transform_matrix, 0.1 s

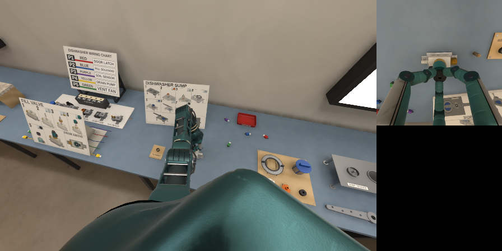R 329 -383 940, 1 -1 -100, 100 -7 1, 19, tips 0 -16 151, 15 9 151, -17 10 151. Base. Head -49 54. Camera 78 -55 1716, 38 -44 -81, -75 -66 0
matrix: 0.067 0.998 0.009 0.329 0.998 -0.067 -0.006 -0.383 -0.006 0.010 -1.000 0.940; gripper: 0.019; thumb: 0.000 -0.016 0.151; index: 0.015 0.009 0.151; middle: -0.017 0.010 0.151
base: 0.000 0.000 0.000
head: -0.849 0.951

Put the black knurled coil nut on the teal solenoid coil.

matrix: 0.516 0.857 0.013 0.330 0.857 -0.516 -0.006 -0.384 0.001 0.014 -1.000 0.938; thumb: -0.001 0.010 0.135; index: -0.020 -0.007 0.124; middle: 0.020 -0.011 0.120
